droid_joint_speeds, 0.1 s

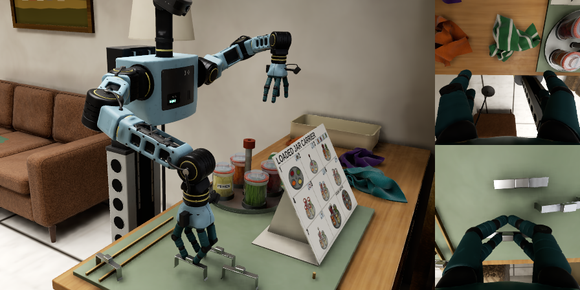R joints 86 63 -103 67 95 -74 6, 516 -475 74, 0 1 -100, 100 -4 0, 0, tips 19 -6 130, 19 7 130, -19 18 131, -19 -17 131. L joints 165 75 -144 121 113 -99 130, 363 324 310, 0 0 -100, 0 -100 0, 112, tips 19 66 131, 19 -66 131, -19 -66 131, -19 66 131. Torso joints 705. Base. Camera 973 -1160 611, -48 82 -31, 86 52 3

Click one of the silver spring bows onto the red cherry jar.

[-0.06, -0.03, -0.02, -0.02, -0.03, 0.08, -0.03, 1.00, 0.000, 0.000, 0.000, 0.000, 0.000, 0.000, 0.000, 0.000, 0.000, 0.000, 0.000, 0.000, 0.00, 0.00, 0.00, 0.00, 0.00, 0.00, 0.00, 0.00, 0.000, 0.000, 0.000, 0.000, 0.000, 0.000, 0.000, 0.000, 0.000, 0.000, 0.000, 0.000, 0.000, 0.000, 0.000, 0.00]
